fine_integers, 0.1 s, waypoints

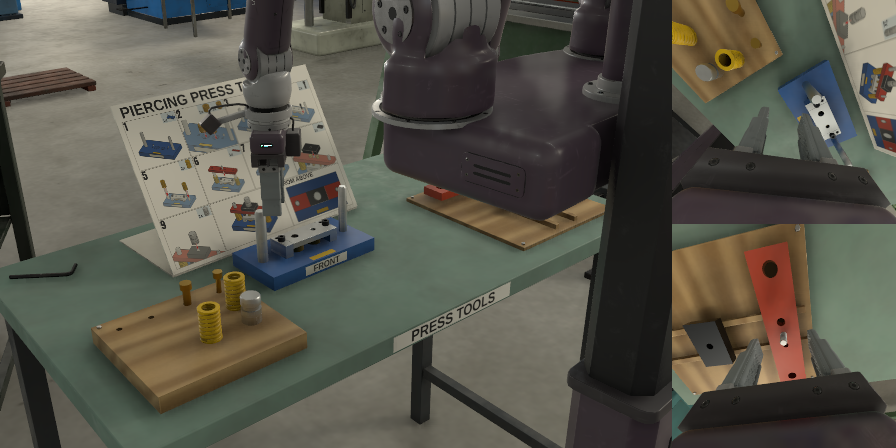R 451 -406 43, 0 0 -100, 100 -7 0, 64. L 419 134 124, 0 0 -100, 72 -70 0, 42. Base. Camera -466 813 594, 67 -61 -42, -68 -73 -2
45084,-40644,4313,-23006,-21375,-89,6388,41929,13412,12441,-28901,-12234,46,4196,0,0,0

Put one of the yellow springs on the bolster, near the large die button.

45137,-40636,4244,-23008,-21377,-78,6388,39557,17701,11183,-29582,-10591,87,4196,-40,-30,-2
